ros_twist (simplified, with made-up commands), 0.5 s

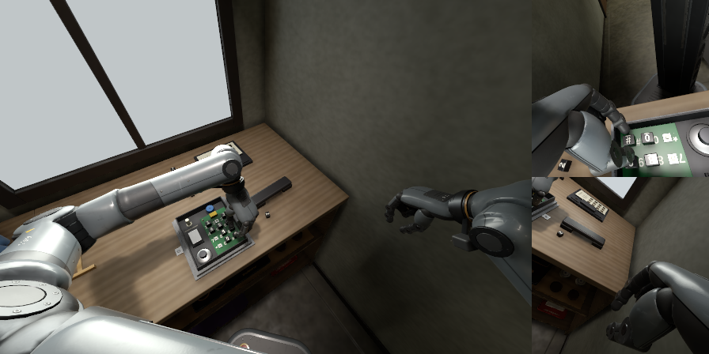R 438 -250 194, 0 0 -100, 82 57 0, 7, tips 17 30 124, 25 63 125, 6 44 75, -13 40 67. L 406 165 66, -13 27 -95, 43 88 19, 8, tips 17 -29 124, 25 -63 125, 6 -44 75, -13 -40 67. Base. Head 11 48. Camera 127 15 642, 65 13 -75, 20 -98 0

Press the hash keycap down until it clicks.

right_twist: {linear: {x: 0.000, y: 0.000, z: 0.000}, angular: {x: 0.00, y: 0.00, z: 0.00}}
right_gripper: {position: 0.008}
right_thumb: {thumb_x: 0.000, thumb_y: 0.000, thumb_z: 0.000}
right_index: {index_x: 0.000, index_y: 0.000, index_z: 0.000}
right_middle: {middle_x: 0.000, middle_y: 0.000, middle_z: 0.000}
right_ring: {ring_x: 0.000, ring_y: 0.000, ring_z: 0.000}
left_twist: {linear: {x: 0.013, y: 0.019, z: 0.000}, angular: {x: -0.48, y: -0.23, z: -0.06}}
left_gripper: {position: 0.008}
left_thumb: {thumb_x: 0.000, thumb_y: 0.000, thumb_z: 0.000}
left_index: {index_x: 0.000, index_y: 0.000, index_z: 0.000}
left_middle: {middle_x: 0.000, middle_y: 0.000, middle_z: 0.000}
left_ring: {ring_x: 0.000, ring_y: 0.000, ring_z: 0.000}
cmd_vel: {linear: {x: 0.000, y: 0.000}, angular: {z: 0.000}}
head: {pan: 0.00, tilt: 0.00}
